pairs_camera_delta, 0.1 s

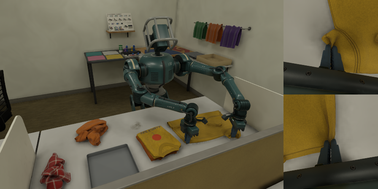R 262 268 989, -1 89 45, 34 42 -84, 4. L 551 243 1033, 0 89 46, 14 -46 88, 4. Base. Camera 706, 0 -89 -46

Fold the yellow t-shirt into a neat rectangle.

R: position x=+0 y=+4 z=+3 rotation rx=+0.3 ry=-0.1 rz=+0.1 grip=-1 | L: position x=+1 y=+3 z=+3 rotation rx=+0.4 ry=+0.0 rz=+0.1 grip=-1 | base forward=+0 left=+0 turn_left=+0.0
